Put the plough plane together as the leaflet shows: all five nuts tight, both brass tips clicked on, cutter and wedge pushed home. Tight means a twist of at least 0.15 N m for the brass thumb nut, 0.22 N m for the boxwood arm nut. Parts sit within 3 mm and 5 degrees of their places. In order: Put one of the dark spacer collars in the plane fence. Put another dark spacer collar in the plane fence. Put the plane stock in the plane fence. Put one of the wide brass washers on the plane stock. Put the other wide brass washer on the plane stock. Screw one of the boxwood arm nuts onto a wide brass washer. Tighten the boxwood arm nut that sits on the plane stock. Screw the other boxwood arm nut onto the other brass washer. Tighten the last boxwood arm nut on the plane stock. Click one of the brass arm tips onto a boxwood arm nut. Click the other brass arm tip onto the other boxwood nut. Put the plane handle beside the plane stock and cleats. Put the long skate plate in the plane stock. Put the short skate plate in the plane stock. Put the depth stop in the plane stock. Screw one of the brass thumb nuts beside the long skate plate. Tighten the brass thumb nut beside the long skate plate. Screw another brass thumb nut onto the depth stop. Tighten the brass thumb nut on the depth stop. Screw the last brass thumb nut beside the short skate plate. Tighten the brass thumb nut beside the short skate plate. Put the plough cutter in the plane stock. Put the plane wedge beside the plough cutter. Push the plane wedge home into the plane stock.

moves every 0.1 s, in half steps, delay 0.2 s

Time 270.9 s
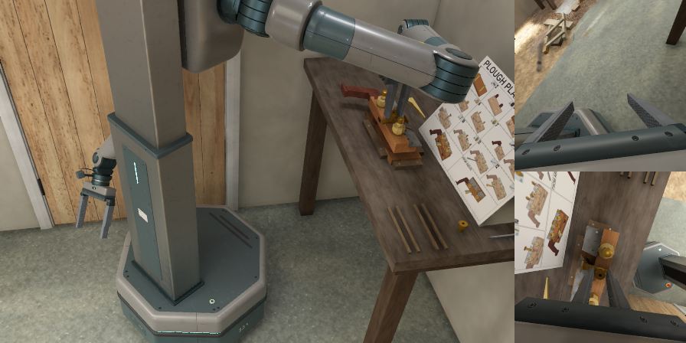C543 R613736571500600499404499473029e608649489 L366867563481577439422526557128e422742607

R498498500500390500500e502492502
R498498500500366500500
R498498500502358500500
R498498500502356500500
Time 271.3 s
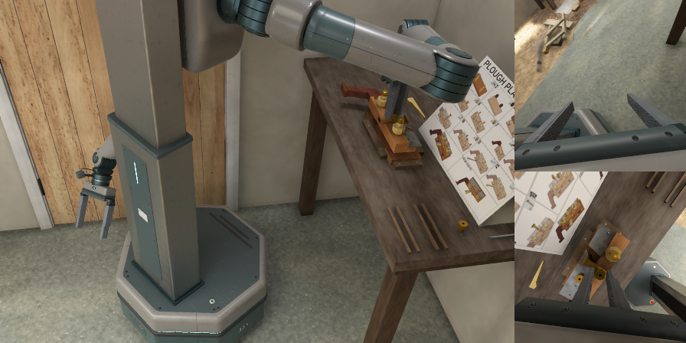C543 R613736571500600499422499437029e608649489 L366867563481577439422526557128e422742607

R498496500502356500500e500494498
R496496500500356498500
R496496500500354498500
R496498500500354500500e502492502
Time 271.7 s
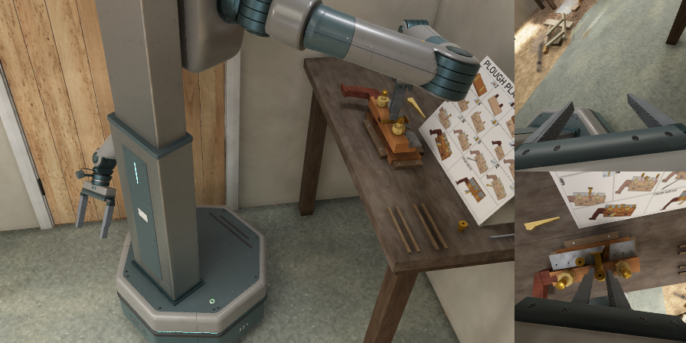C543 R613736571500600500493500400029e608648489 L366867563481577439422526557128e421742607

R498498500500354500500
R498498500500356500500
R498498500500356500500
R498498500500356500500e500494498
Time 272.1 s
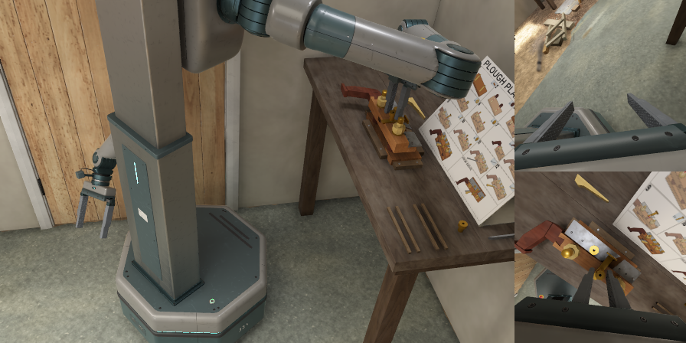C543 R613736571500600500570500428029e609647490 L366867563481577439422526556128e421742607

R498498500500354500500 Le498498500
R498498500500354500500
R496498500500354500500e502492502
R496496502500356500500
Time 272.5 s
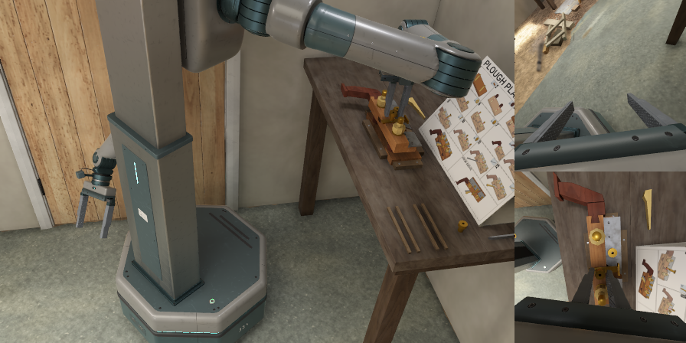C543 R613736571500600500600500504029e609646490 L366867563481577439422525557128e421742607

R496496500500356500500
R498496500500356500500
R498498500500354500500
R498498500500354500500e502492504
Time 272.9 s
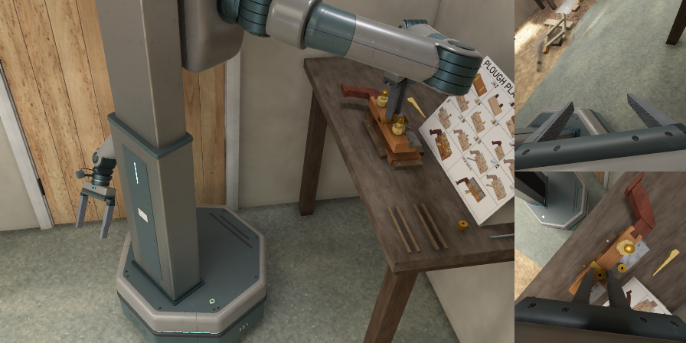C543 R613736571500600500564500577029e609645490 L366867563481577439422526556128e422742607

R496498500500360500500
R496498500500372500500
R496498500500400500500
R498498500500440500500
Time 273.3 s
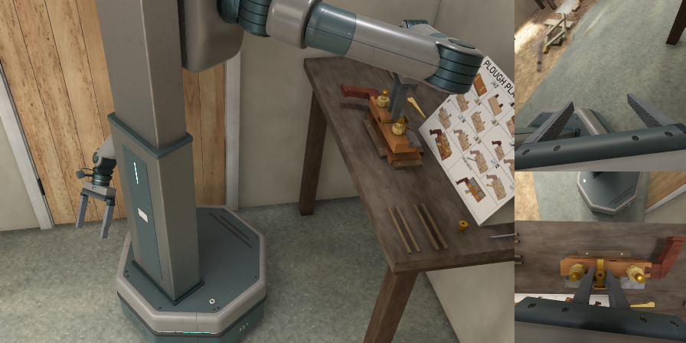C543 R613736571500600500487500599029e609644490 L367867563481577439422526556128e421742607

hold
R498498500
hold
hold
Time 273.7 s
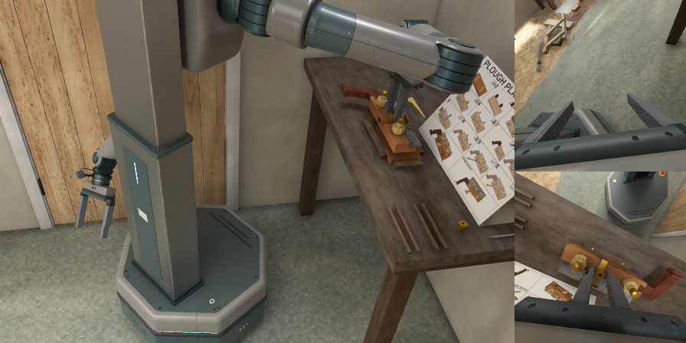C543 R613736571500600500454499589029e609644490 L366867563481577439422526557128e421742607

R498498500500500500471
hold
hold
hold
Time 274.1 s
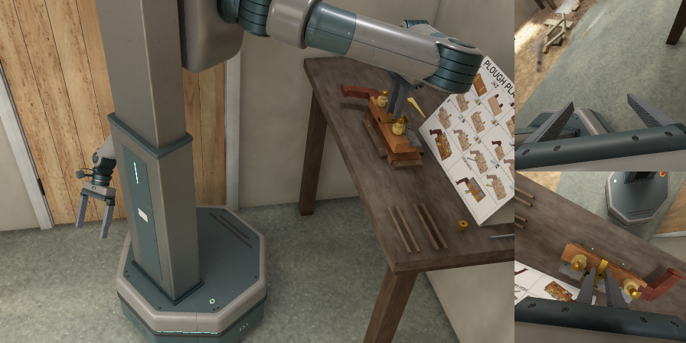C543 R613736571499600500454499589021e609644490 L366867563481577439422526557128e421742607

R498498500500526500500
R498498500500570500500
R498498500500610500500e500498500
R498498500500634500500
R498498500500642500500
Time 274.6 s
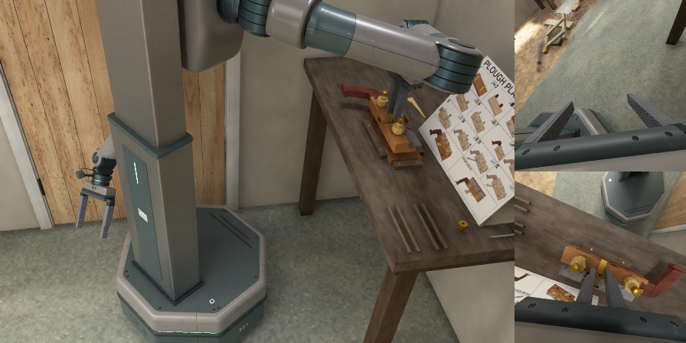C543 R613736571499600500467499594021e609644490 L366867563481577439422526557128e421742607

R498498500498644500500
R498498500498644500500
R498498500500644500500
R498498500500646500500e500500502
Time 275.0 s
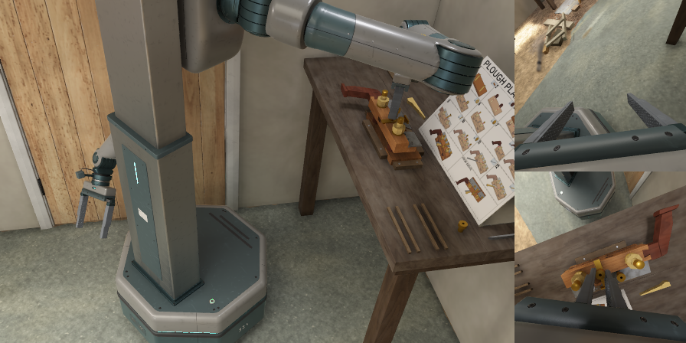C543 R613736571500600501543500590021e609645490 L366867563481577439422526557128e421742607

R498498500500646500500
R498498502500646500500
R498498502500644500500
R498498502500644500500
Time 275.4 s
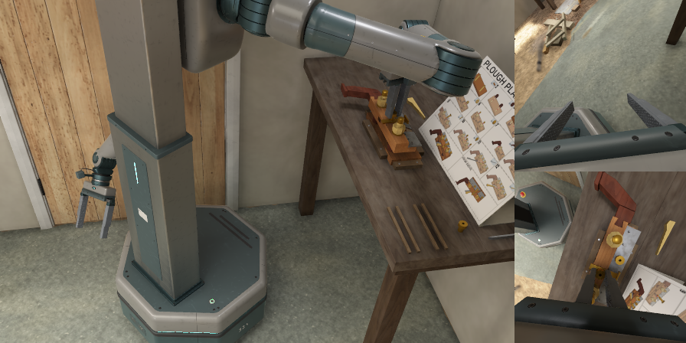C543 R613736571500600500596500528021e609645490 L366867563481577439422526556128e421742607

R498498502500644498500
R498498500500646498500e500502502
R498498500500646498500
R498498500500646500500
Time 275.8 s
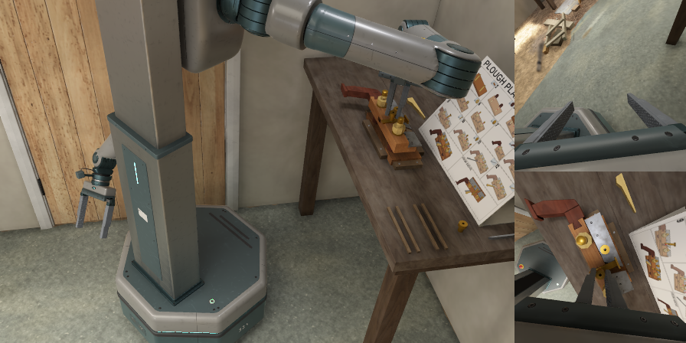C543 R613736571500600500586500448021e608647489 L366867563481577439422526557128e421742607

R498498500500646500500
R498498500500644500500
R498498500500644498500e500504502
R498498500498644500500
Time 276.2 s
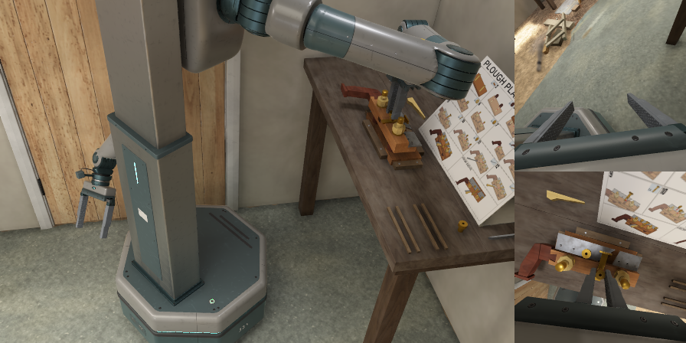C543 R613736571500600500518500402021e608648489 L366867563481577439422526557128e421742607

R498498500498646500500
R498498500500640500500
R498498500500628500500
R498498500500598500500
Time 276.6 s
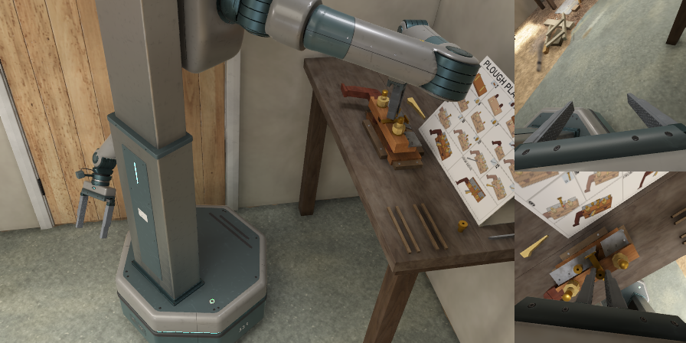C543 R613736571500600500440500420021e608648489 L366867563481577439422526556128e422742607

R498498500500560500500e502494504
hold
hold
hold
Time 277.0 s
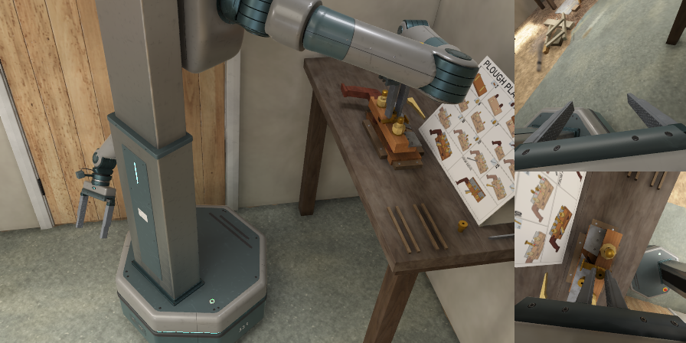C543 R613736571500600500405500469021e608649489 L366867563481577439422526557128e422742607

hold
R498498500500500500510
R498498500500500500508
hold
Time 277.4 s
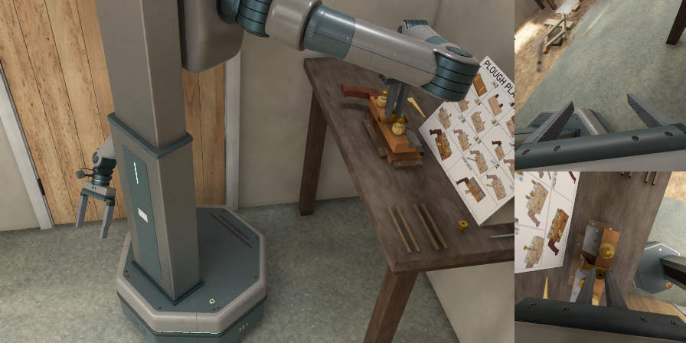C543 R613736571500600500404500473021e608648489 L366867563481577439422526556128e422742607

hold
R496496500500492500500
R498496500500454500500
R498498500500408500500
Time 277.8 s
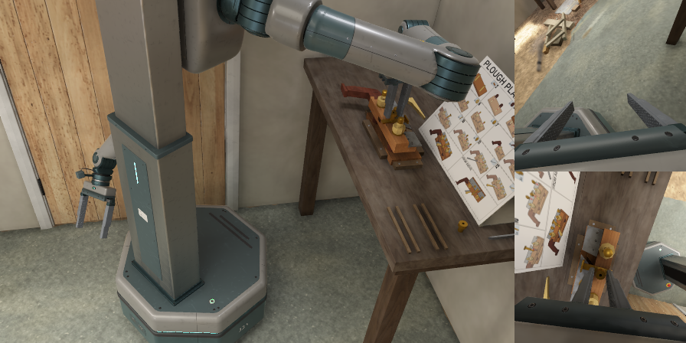C543 R613736571500600500404500473029e608648489 L366867563481577439422526556128e422742607

R498498500500376498500
R496498500500362498500
R496498500500356500500
R498498500500356500500e502490502
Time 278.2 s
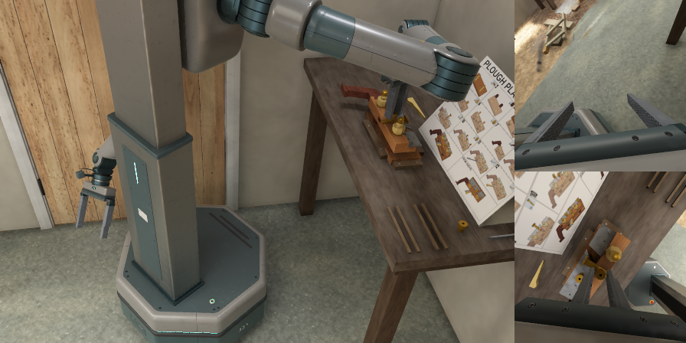C543 R613736571500600500422500437029e608648489 L366867563481577439422526557128e422742607

R498498500500354500500
R498496500500356500500
R498496500500354500500
R498498498500354500500
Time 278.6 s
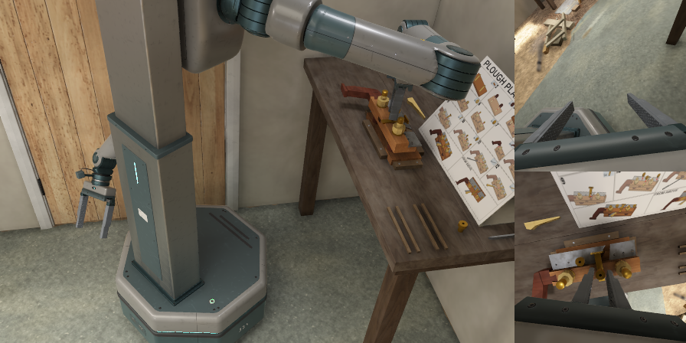C543 R613736571500600500494500400029e609647490 L366867563481577439422526557128e422742607

R498498500500354500500
R498498500502356500500e500492498
R496498500502356500500
R498498500500356500500
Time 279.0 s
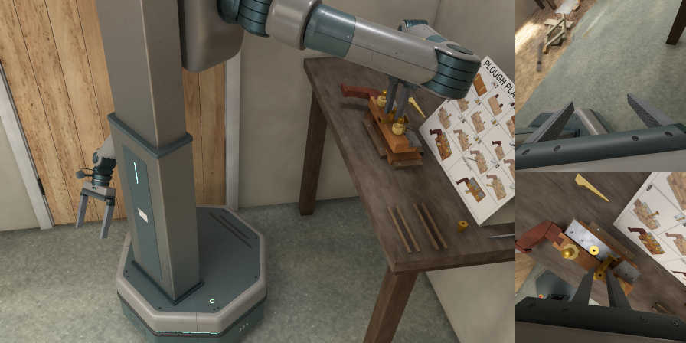C543 R613736571500600500570500429029e609647490 L366867563481577439422526557128e421742607

R496498500500354500500
R498496500500354500500
R498496500500356500500e502488500
R498496500500356500500
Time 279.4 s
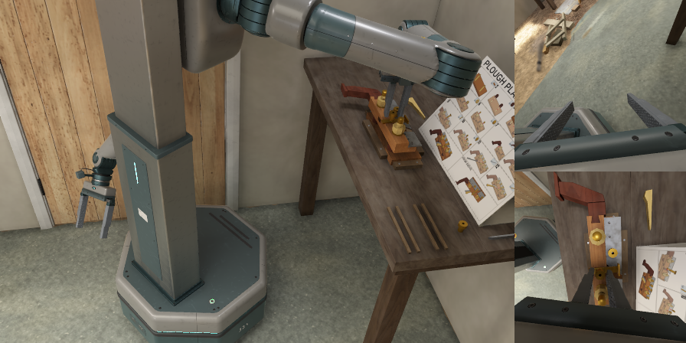C543 R613736571500600500600500504029e609646490 L366867563481577439422526557128e421742607

R496498500500356500500
R496498500500354500500
R496498500500354500500
R498498500500354500500
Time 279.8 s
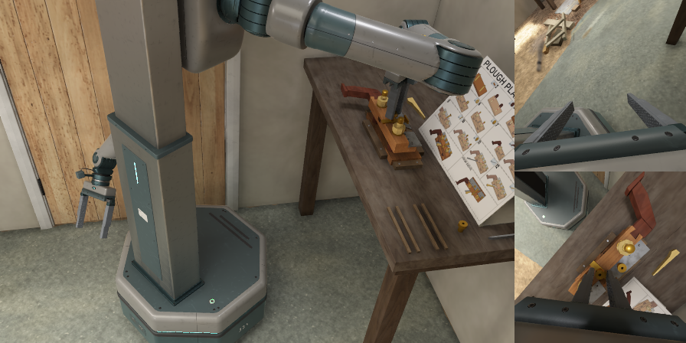C543 R613736571500600500564500577029e609645490 L366867563481577439422526557128e421742607

R498498500500356500500e502492502
R498498500500356500500
R498496500500356500500
R496498500500362500500
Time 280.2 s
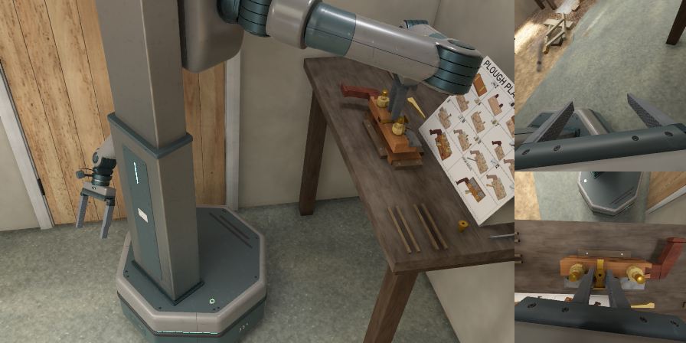C543 R613736571500600500485500599029e609645490 L366867563481577439422526557128e421742607

R498498500500394500500
R498498500500434500500
R498498500500468500500
hold
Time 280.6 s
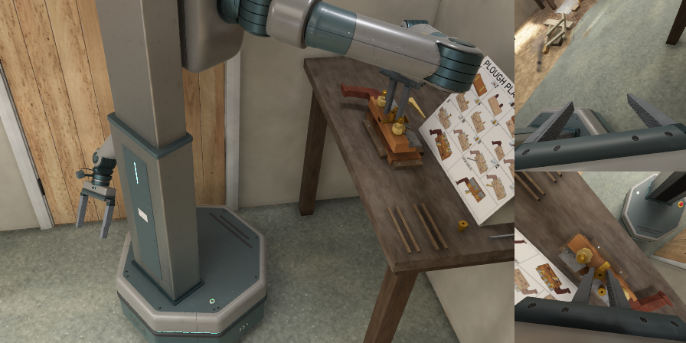C543 R613736571499600500420499561029e609644490 L366867563481577439422526557128e421742607

hold
hold
hold
R498496500500500498471
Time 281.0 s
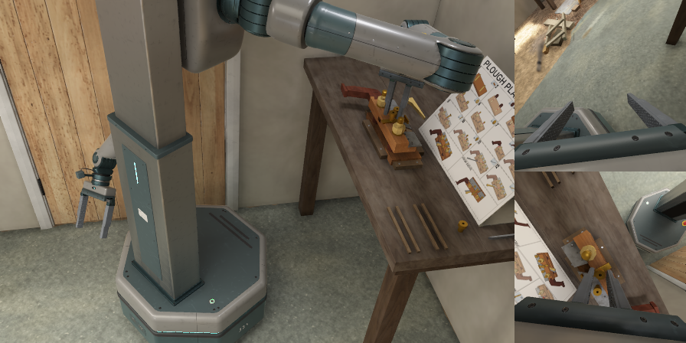C543 R613736571499600500413499549029e609644490 L366867563481577439422526557128e421742607

hold
hold
hold
R498498500500526500500
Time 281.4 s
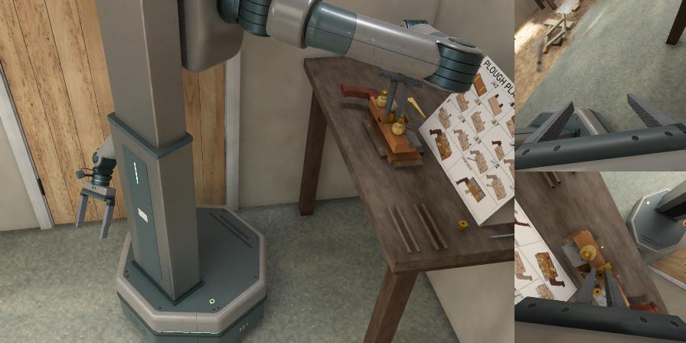C543 R613736571500600500413500549021e609644490 L366867563481577439422526557128e421742607

R498498500500570500500e500498498
R498498500500610500500
R498498500500634500500
R496498500500642500500e500498498
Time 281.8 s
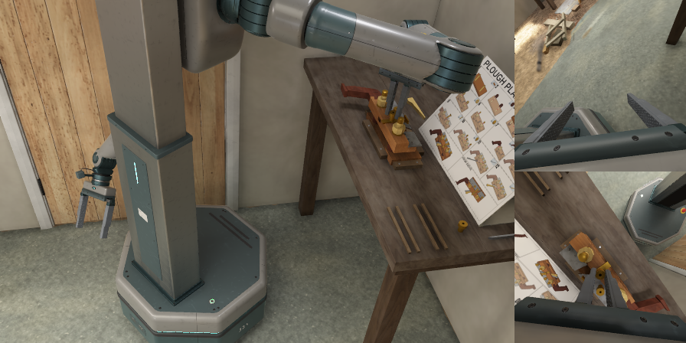C543 R613736571500600500425500567021e609644490 L367867563481577439422526556128e421742607

R496498500500644500500
R496498500500644500500
R496498500500646500500
R498498500500646500500
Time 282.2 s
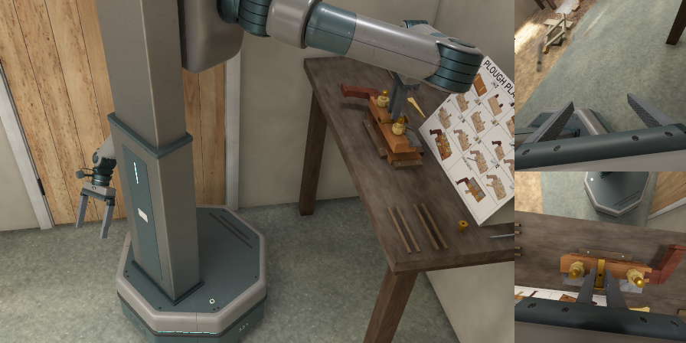C543 R613736571500600500497500600021e609644490 L366867563481577439422526557128e421742607

R498498500500646500500
R498498500500644500500e500500500
R498498500500644500500
R498498500500644500500
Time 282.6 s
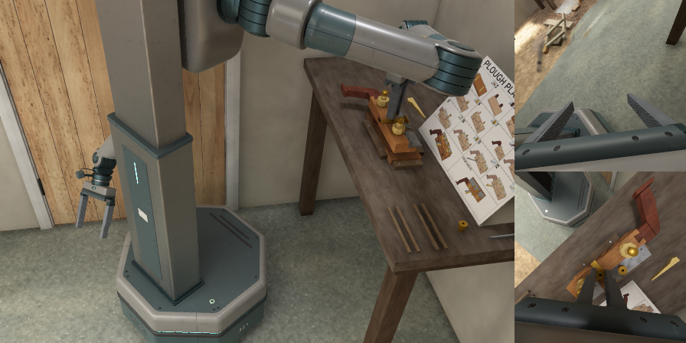C543 R613736571500600500572500569020e609645490 L366867563481577439422526557128e421742607

R498498500500646500500
R498498500500646500500
R498498500500646500500
R498498500500646500500e500502502
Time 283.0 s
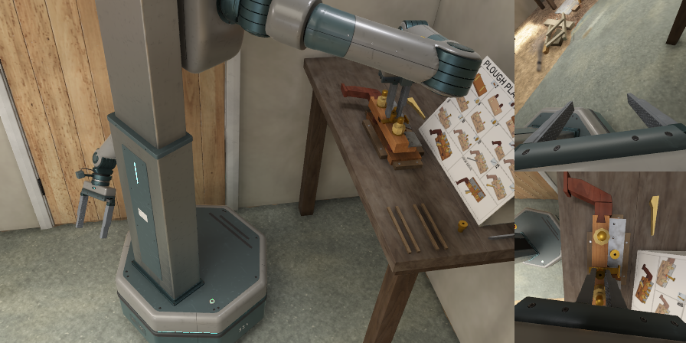C543 R613736571500600500600500493020e609646490 L366867563481577439422526556128e422742607

R498498500500644500500
R498498500500644500500
R498498500500644500500
R498498500500646500500
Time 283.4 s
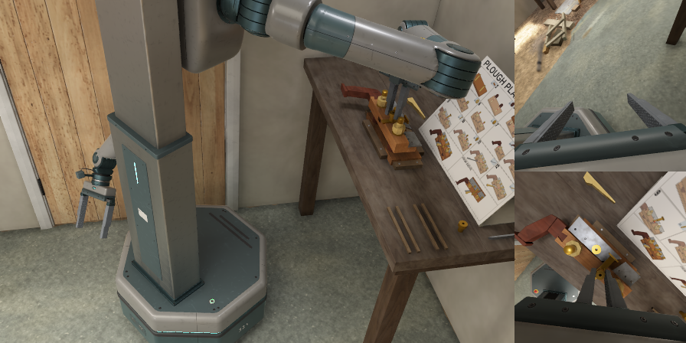C543 R613736571500600500562500421020e608647489 L366867563481577439422526556128e422742607

R498498500500646500500e500502502
R498498500500646500500
R498498500500646500500
R498498500500646500500
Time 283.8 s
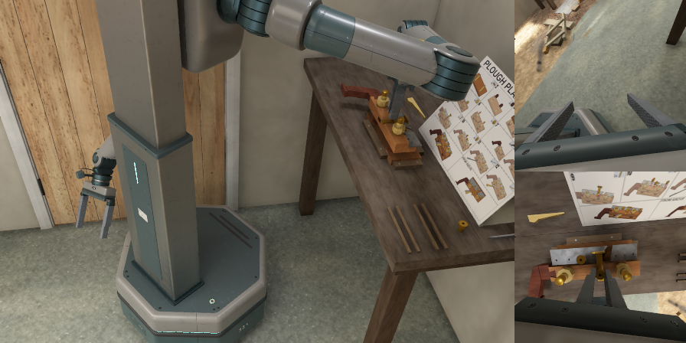C543 R613736571500600500483500401020e608648489 L366867563481577439422526556128e421742607

R498498500500644500500
R498498500500620500500
R498498500500576500500
hold
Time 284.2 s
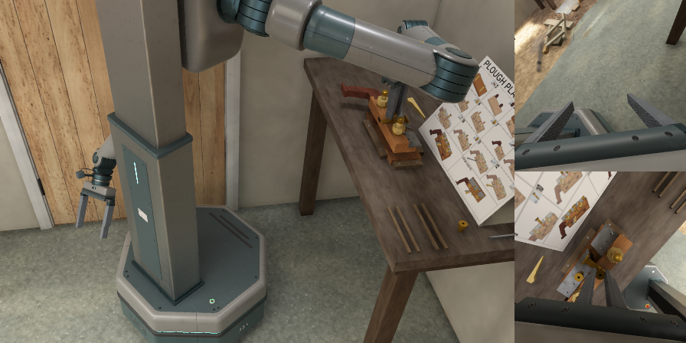C543 R613736571500600500416500446020e608649489 L366867563481577439422526557128e421742607

hold
hold
hold
R498498500500500500510
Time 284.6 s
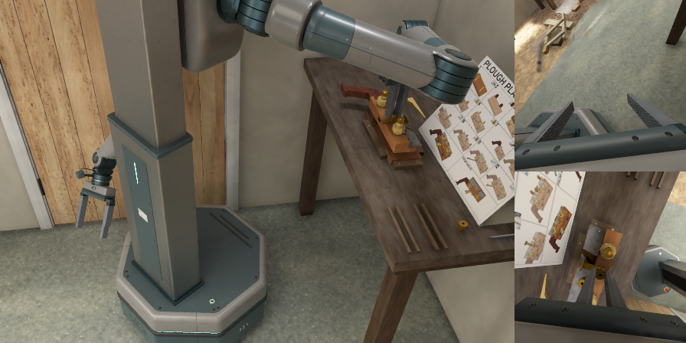C543 R613736571500600500405500467020e608650489 L366867563481577439422526557128e421742607

R498498500500500500509
hold
hold
R496496500500492500500
R496496500500454500500e502492504
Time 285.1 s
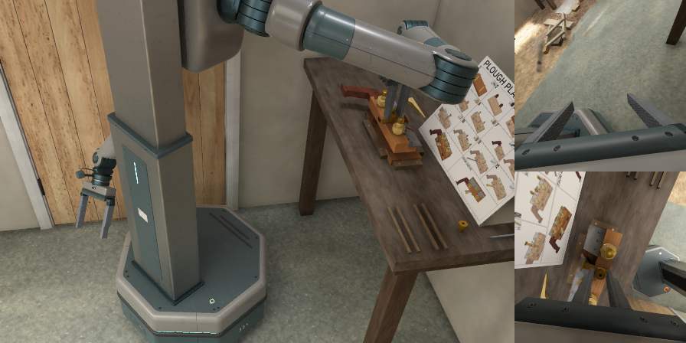C543 R613736571500600500405500467029e608650489 L366867563481577439422526557128e421742607

R498496500500408500500
R498498500500376500500
R498498500500362500500
R498498500500356500500
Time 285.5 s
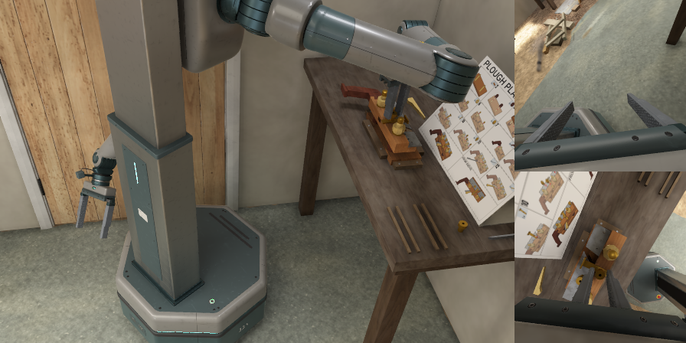C543 R613736571500600500415500448029e608649489 L366867563481577439422526556128e421742607

R498498500500354500500e502492500
R498498500500354498500
R498496500500356498500
R498496500500356500500
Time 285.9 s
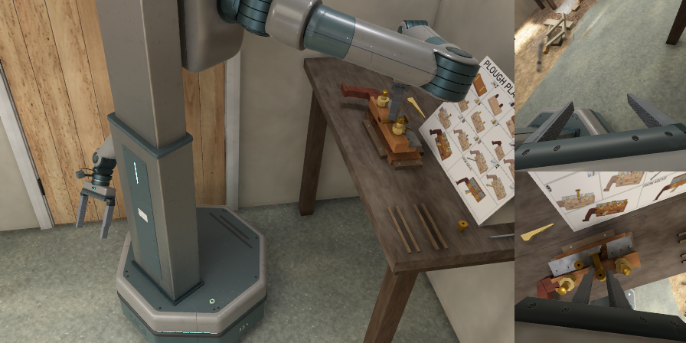C543 R613736571500600500479500402029e608648489 L366867563481577439422526557128e421742607

R498496500500356500500e502488500
R498498500500354500500
R496498500500354500500
R496498500500354500500
